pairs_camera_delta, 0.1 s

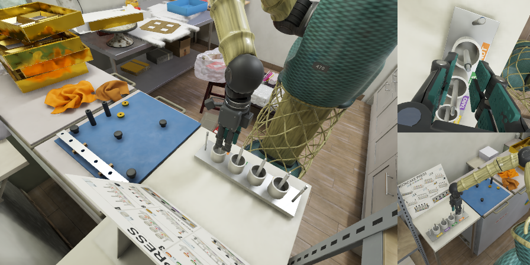R 89 26 604, -7 69 72, 58 -57 59, 30. Camera 567, 7 -69 -72

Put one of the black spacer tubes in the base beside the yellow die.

position x=-3 y=-35 z=-32
